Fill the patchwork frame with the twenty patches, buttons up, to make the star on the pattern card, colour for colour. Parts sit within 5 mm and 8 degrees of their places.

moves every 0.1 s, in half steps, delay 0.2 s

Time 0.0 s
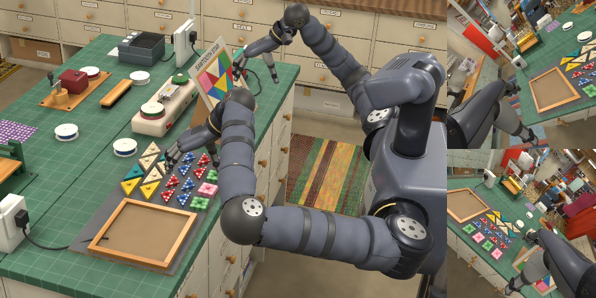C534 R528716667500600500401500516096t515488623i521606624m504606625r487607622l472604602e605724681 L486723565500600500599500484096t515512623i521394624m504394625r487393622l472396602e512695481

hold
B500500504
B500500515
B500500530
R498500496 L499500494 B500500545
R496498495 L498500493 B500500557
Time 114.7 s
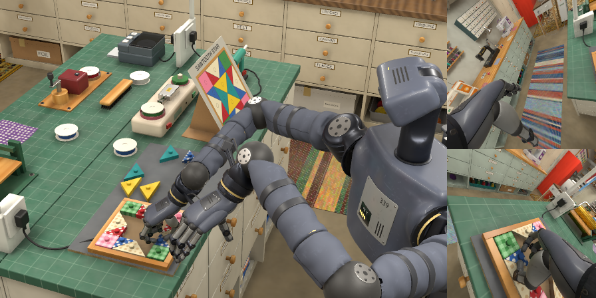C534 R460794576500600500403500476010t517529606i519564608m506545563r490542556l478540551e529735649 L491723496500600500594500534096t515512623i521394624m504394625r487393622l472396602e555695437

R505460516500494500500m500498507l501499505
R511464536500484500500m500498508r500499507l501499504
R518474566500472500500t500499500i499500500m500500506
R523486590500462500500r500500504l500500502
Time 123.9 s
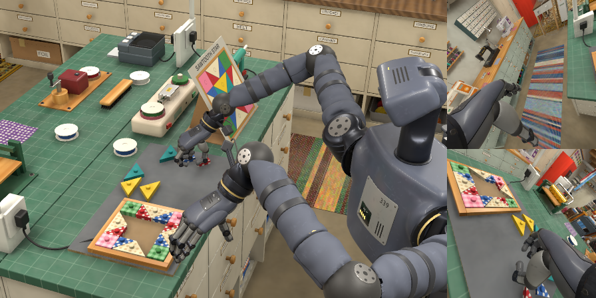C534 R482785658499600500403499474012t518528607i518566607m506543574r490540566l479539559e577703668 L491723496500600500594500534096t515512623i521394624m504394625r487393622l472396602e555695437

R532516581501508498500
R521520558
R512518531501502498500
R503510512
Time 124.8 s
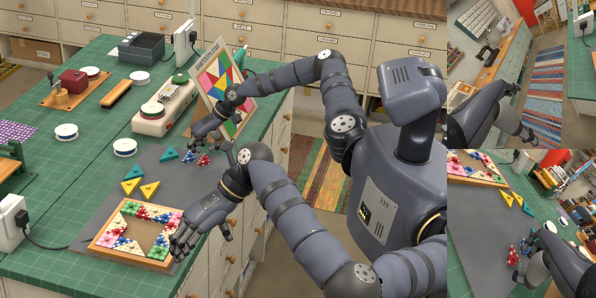C534 R489789677500600500402501480012t518528607i518566607m506543574r490540566l479539559e582707669 L491723496500600500594500534096t515512623i521394624m504394625r487393622l472396602e555695437

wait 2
R498512499
R498526499
R500530500
R500524500t500504500i500496500
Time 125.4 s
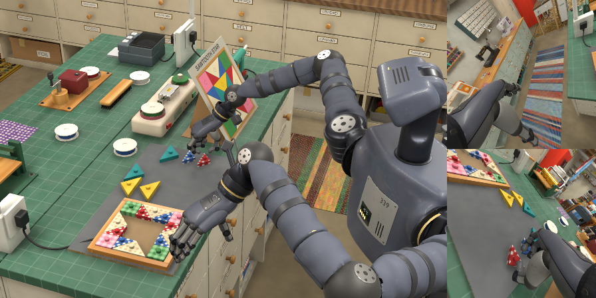C534 R489792677500600500402500480012t518528607i518566607m506543574r490540566l479539559e581708669 L491723496500600500594500534096t515512623i521394624m504394625r487393622l472396602e555695437

R501516498t500505500i500495500
R501508498
Ri501495500
R500500500t500502499i501495500
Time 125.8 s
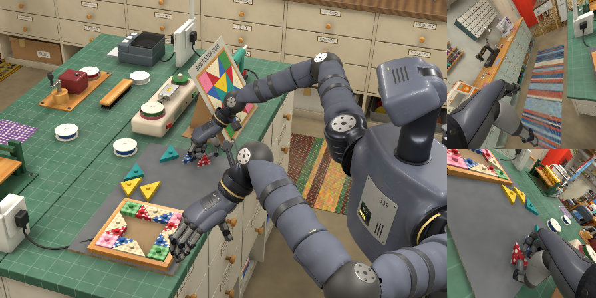C534 R489796677500600500402501480006t518532607i518562608m506543574r490540566l479539559e579709669 L491723496500600500594500534096t515512623i521394624m504394625r487393622l472396602e555695437

Rt500502500
Rt500499499i500499499
Rt500503498i500496498m500500498r500501498l500501499
Rt501507496i501493496m500500497r500500497l501500497
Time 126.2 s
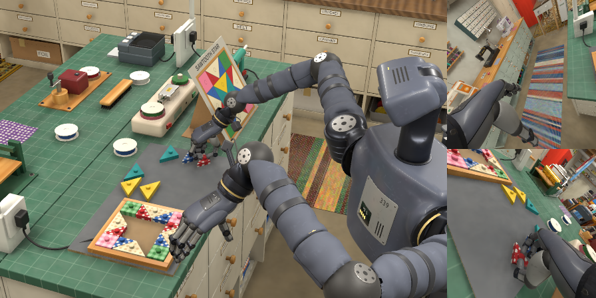C534 R489796677500600500402500480004t518533607i519559608m506543574r490540566l479539559e579709669 L491723496500600500594500534096t515512623i521394624m504394625r487393622l472396602e555695437

R500498500t501508496i501493496m500500497
R500480500t501509496i502491496m500500497r500500497l501501497
R500462497m500500497r500500497l501501497
R495450484499498502500m500500497
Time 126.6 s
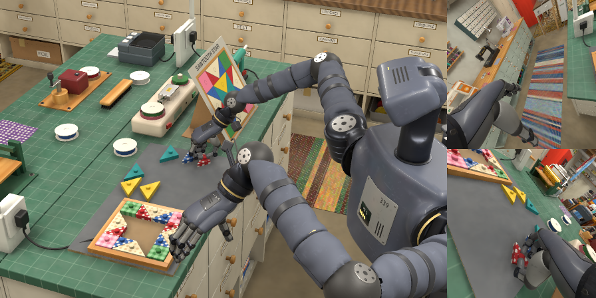C534 R489795677500600500402501480002t518534606i518558607m507544571r490540563l479539556e580709669 L491723496500600500594500534096t515512623i521394624m504394625r487393622l472396602e555695437

R489450464500494500500i501491495m500500497r500500497l500500498
R478462436500486500500
R466478412500480500500m500500497r500501497l500500498
R458490392500478500500
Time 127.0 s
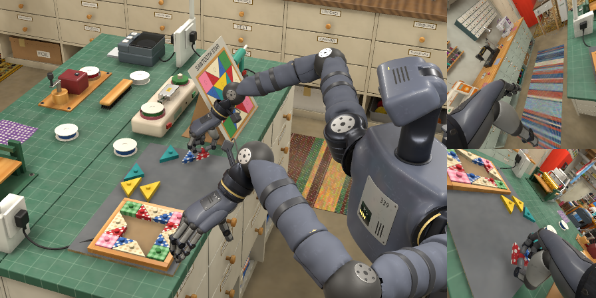C534 R486785670500600500403500475002t518534606i518558608m507544567r490540560l479540554e581705669 L491723496500600500594500534096t515512623i521394624m504394625r487393622l472396602e555695437

R456496385500476500500m500500497r500501498l500501498
R457498381500474500500
R457500381498474499500
R457500381497474500500m500501499r500501499l500501499
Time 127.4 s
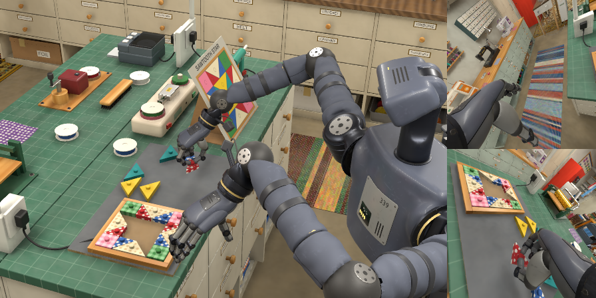C534 R477784646500600501409500458002t518534606i518558608m507544564r490541557l479541552e571706668 L491723496500600500594500534096t515512623i521394624m504394625r487393622l472396602e555695437

R456500382499474502500
R456500382500474500500
R457500381500476500500t501508496r499501499
R455498379499476502500
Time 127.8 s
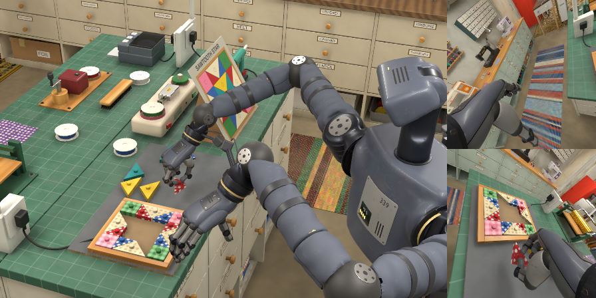C534 R468784621500600500419500442002t518534606i518558608m507545563r490542556l478542551e557713666 L491723496500600500594500534096t515512623i521394624m504394625r487393622l472396602e555695437

R455500379499474502500
R456502382500474500500
R457502383500476500500e415542444
R460506390500476500500e420532440
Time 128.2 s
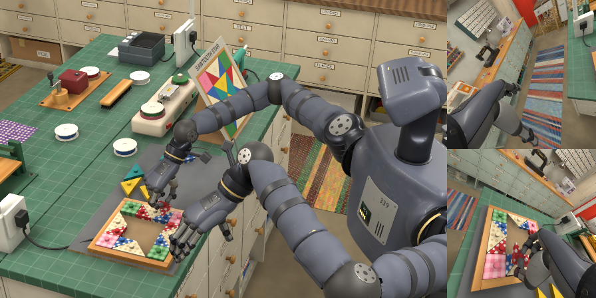C534 R459784595500600500431500428002t518534606i518558608m507545563r490542556l478542551e539724658 L491723496500600500594500534096t515512623i521394624m504394625r487393622l472396602e555695437

R464508401500478503500e430528440
R473512425500484503500
R483514452500490500500
R494512478
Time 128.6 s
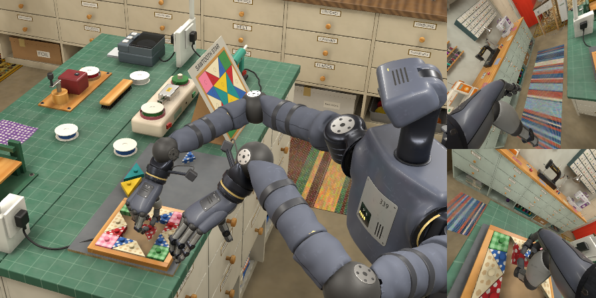C534 R451786575500600500443500418002t518534606i518558608m507545563r490542556l478542551e525731646 L491723496500600500594500534096t515512623i521394624m504394625r487393622l472396602e555695437

hold
hold
hold
R500508500499504502500
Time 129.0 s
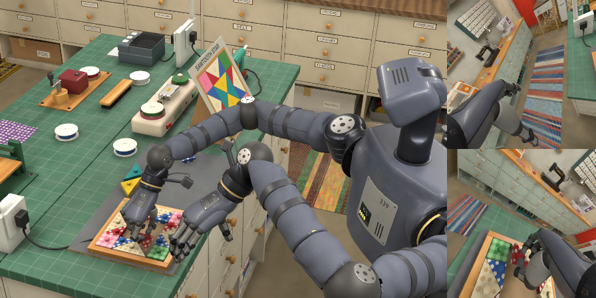C534 R451787572500600500444500417002t518534606i518558608m507545563r490542556l478542551e523732643 L491723496500600500594500534096t515512623i521394624m504394625r487393622l472396602e555695437

R498518499
R500524500500504500500
R500522500
R501518496
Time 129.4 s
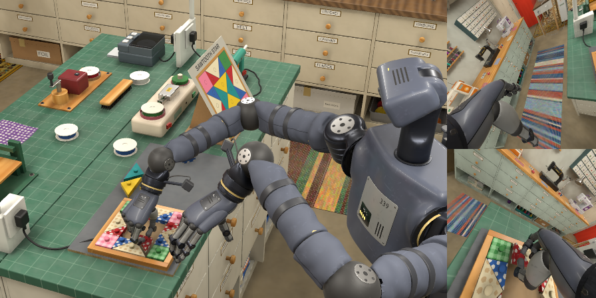C534 R450790572500600500443500418002t518534606i518558608m507545563r490542556l478542551e523733643 L491723496500600500594500534096t515512623i521394624m504394625r487393622l472396602e555695437

R502514491
R502510491
R501508496t500508497i502490494r500501500
hold
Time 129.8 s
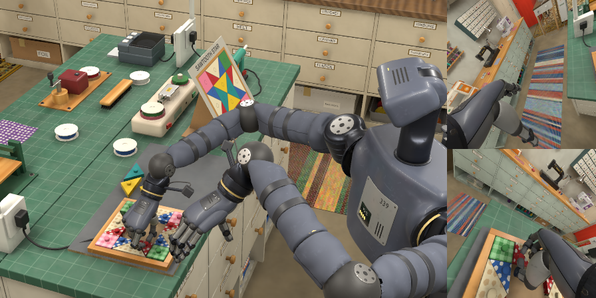C534 R451794570500600500442500418002t518534606i518558608m507545563r490542556l478542551e523734642 L491723496500600500594500534096t515512623i521394624m504394625r487393622l472396602e555695437

hold
hold
Rt500504498i501495497
Rt501500500i500499500
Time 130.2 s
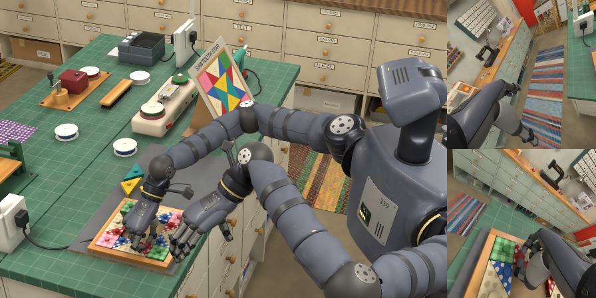C534 R451794570500600500442500418002t518534606i518558608m507545563r490543556l478542551e523735642 L491723496500600500594500534096t515512623i521394624m504394625r487393622l472396602e555695437

Rt500498500i500501500
Rt500497500i500503500
Rt500496500i500504500
Rt500496500
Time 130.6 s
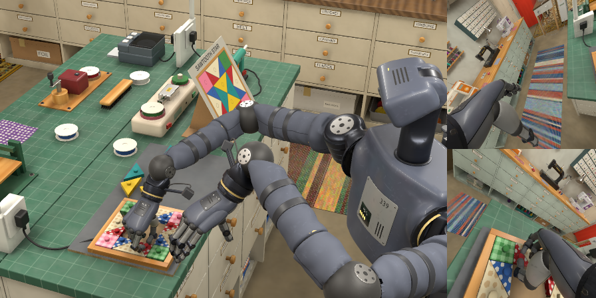C534 R451794570500600500442500418005t518532606i518559608m507545563r490543556l478542551e523734642 L491723496500600500594500534096t515512623i521394624m504394625r487393622l472396602e555695437

Rt500499500i499504500m500499503r500498502l500499502
Rm500499507r500498504l500499503
Rm500498507r500498507l501498506
R500498500m500500506l500500504
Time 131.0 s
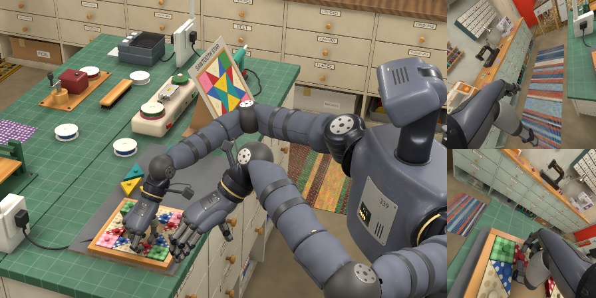C534 R451794570500600500442500418009t518529606i518564608m507544566r490541558l478541552e523735642 L491723496500600500594500534096t515512623i521394624m504394625r487393622l472396602e555695437

R500490500m500500505r500500503l500500502
R500474500r500500502l500500502
R504464508500504500500t500498500i500502499r500500502
R508462523500512500500
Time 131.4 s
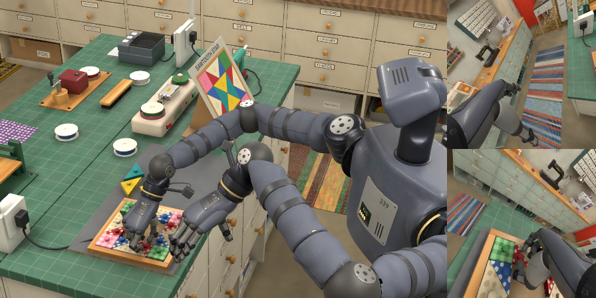C534 R451792570500600500442500418009t518530606i517565608m507543573r490541563l478540556e523734643 L491723496500600500594500534096t515512623i521394624m504394625r487393622l472396602e555695437

R515468551500524500500i500501500r500500502l501500501
R520478580500538500500l501500501
R527490605500550500500
R530496617500558500500l500499501
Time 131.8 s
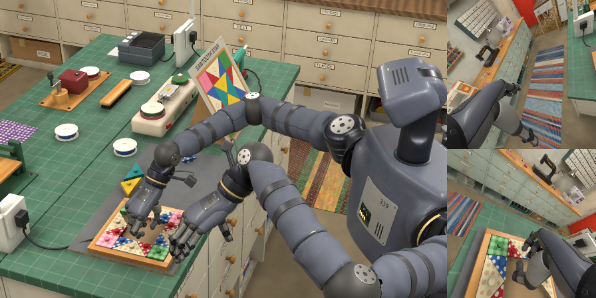C534 R453785581500600500429500430012t518528606i517566608m507543574r490541566l479540558e530729650 L491723496500600500594500534096t515512623i521394624m504394625r487393622l472396602e555695437

R531496623500560500500
R531498625500562500500
R531500625500562497500
R533500624500562497500
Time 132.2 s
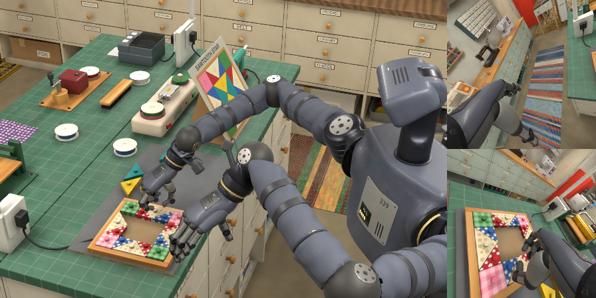C534 R459785607499600500406499466012t518528606i517566608m507543574r490541566l478539559e546721662 L491723496500600500594500534096t515512623i521394624m504394625r487393622l472396602e555695437

R533500624500562500500
R533500624500562500500
R530500624500562500500
R530500624501562498500
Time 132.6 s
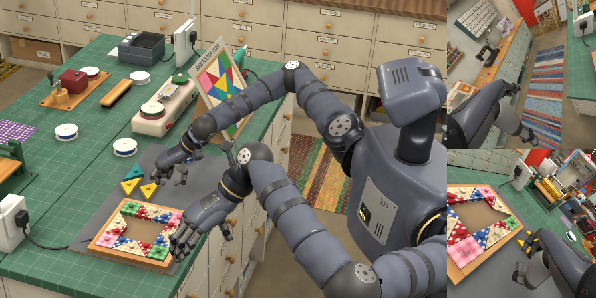C534 R466785633500600500401500511012t518528606i517566608m507543574r490541566l478539559e559712667 L491723496500600500594500534096t515512623i521394624m504394625r487393622l472396602e555695437

R531502625501562498500e531484505
R531502625500560500500e526492505
R529506621500558500500e522496504
R528510610501556498500
